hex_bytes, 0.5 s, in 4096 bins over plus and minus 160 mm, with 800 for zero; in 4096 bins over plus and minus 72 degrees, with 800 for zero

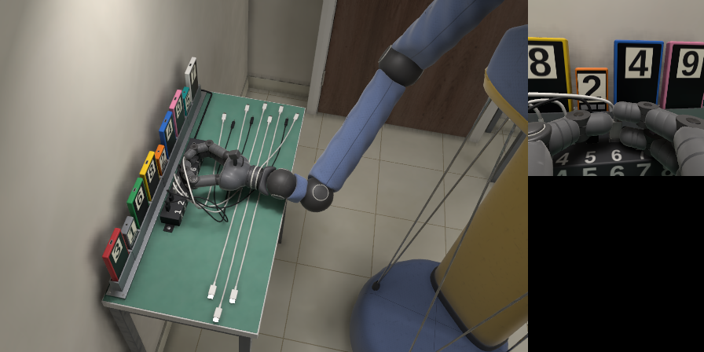R -164 1026 832, -96 4 29, 29 5 95, 3, tips 0 -15 159, 15 6 160, -15 15 160. Base. Camera 1889, 3 79 61, 100 -4 0

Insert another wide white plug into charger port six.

7BF7FE80382D7DB7DAFFF8008747B380079B7C48007A17C4800800800
